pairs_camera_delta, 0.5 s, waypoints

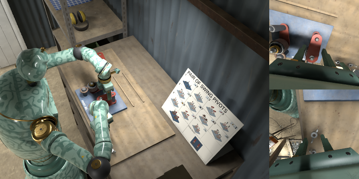R -165 228 1347, 1 66 75, 75 -50 43, 44. L -157 28 1444, 1 66 75, 48 66 -58, 54. Base. Camera 1233, -1 -66 -75

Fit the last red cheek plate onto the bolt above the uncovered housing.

R: position x=+0 y=+0 z=+0 | L: position x=-16 y=-88 z=+36 rotation rx=-0.1 ry=-11.9 rz=-13.6 grip=+6 | base forward=+0 left=+0 turn_left=+0.0
